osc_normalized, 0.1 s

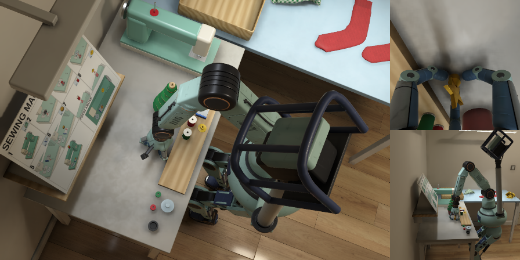R 325 72 -1, 1 0 -100, 70 -72 1, 28, tips 0 -23 132, 20 11 132, -18 10 132. Base. Camera 233 579 1637, -1 -36 -93, -93 -35 14

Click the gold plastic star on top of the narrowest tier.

[0.000, 0.000, 0.000, 0.000, 0.000, 0.000, 0.70, 0.000, 0.000, 0.000, -0.007, -0.004, 0.000, 0.000, 0.000, 0.000, 0.000, 0.000, 0.000]
